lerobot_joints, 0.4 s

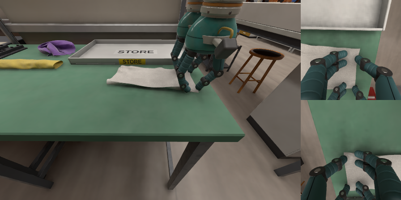R joints 118 42 -126 106 107 -43 -16, 430 -115 18, 3 0 -100, 4 100 0, 15, tips 0 -16 146, 12 16 146, -12 16 147. L joints 100 -5 -90 23 -76 79 -46, 527 -118 18, -1 -1 -100, -4 -100 1, 16, tips 0 17 146, 12 -16 146, -12 -16 146. Torso joints 483. Base. Head 0 43. Camera 191 0 184, 73 0 -68, 0 -100 0
{"right_j1.pos": 118.4, "right_j2.pos": 42.1, "right_j3.pos": -126.1, "right_j4.pos": 105.7, "right_j5.pos": 107.1, "right_j6.pos": -43.0, "right_j7.pos": -16.4, "right_grip.pos": 12, "right_thumb_x.pos": 0.0, "right_thumb_y.pos": -16.5, "right_thumb_z.pos": 145.6, "right_index_x.pos": 11.5, "right_index_y.pos": 15.8, "right_index_z.pos": 146.5, "right_middle_x.pos": -11.5, "right_middle_y.pos": 15.9, "right_middle_z.pos": 146.6, "left_j1.pos": 100.1, "left_j2.pos": -5.4, "left_j3.pos": -90.2, "left_j4.pos": 22.6, "left_j5.pos": -75.6, "left_j6.pos": 79.4, "left_j7.pos": -45.8, "left_grip.pos": 12, "left_thumb_x.pos": 0.0, "left_thumb_y.pos": 17.2, "left_thumb_z.pos": 145.8, "left_index_x.pos": 11.5, "left_index_y.pos": -15.6, "left_index_z.pos": 146.5, "left_middle_x.pos": -11.5, "left_middle_y.pos": -15.8, "left_middle_z.pos": 146.5, "t1.pos": 482.8, "forward.pos": 0.0, "left.pos": 0.0, "turn_left.pos": 0.0, "pan.pos": -0.1, "tilt.pos": 42.9}

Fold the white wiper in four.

{"right_j1.pos": 117.9, "right_j2.pos": 41.9, "right_j3.pos": -126.2, "right_j4.pos": 105.5, "right_j5.pos": 106.7, "right_j6.pos": -42.7, "right_j7.pos": -16.2, "right_grip.pos": 13, "right_thumb_x.pos": 0.0, "right_thumb_y.pos": -16.8, "right_thumb_z.pos": 145.7, "right_index_x.pos": 11.5, "right_index_y.pos": 15.9, "right_index_z.pos": 146.7, "right_middle_x.pos": -11.5, "right_middle_y.pos": 15.6, "right_middle_z.pos": 146.8, "left_j1.pos": 99.8, "left_j2.pos": -6.5, "left_j3.pos": -90.2, "left_j4.pos": 20.4, "left_j5.pos": -75.6, "left_j6.pos": 79.5, "left_j7.pos": -46.9, "left_grip.pos": 13, "left_thumb_x.pos": 0.0, "left_thumb_y.pos": 17.4, "left_thumb_z.pos": 145.9, "left_index_x.pos": 11.5, "left_index_y.pos": -16.0, "left_index_z.pos": 146.7, "left_middle_x.pos": -11.5, "left_middle_y.pos": -15.5, "left_middle_z.pos": 146.2, "t1.pos": 482.5, "forward.pos": 0.0, "left.pos": 0.1, "turn_left.pos": 0.0, "pan.pos": -0.1, "tilt.pos": 42.9}
